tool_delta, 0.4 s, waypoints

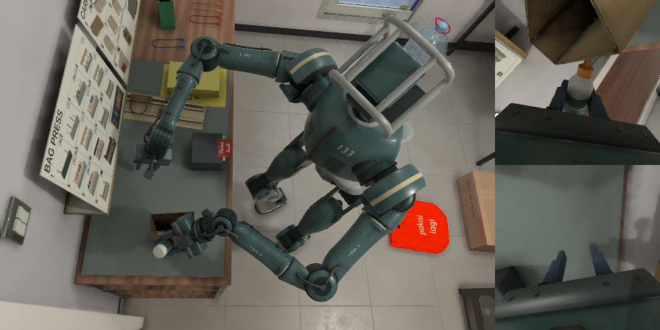R -197 1153 478, -31 95 -3, -95 -31 -9, 44. L -115 1073 201, -82 53 -24, 49 41 -77, 34. Base. Camera 1259, 11 91 40, 99 -12 0

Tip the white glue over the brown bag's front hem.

R500500500 L489487525500500500496 B500500500
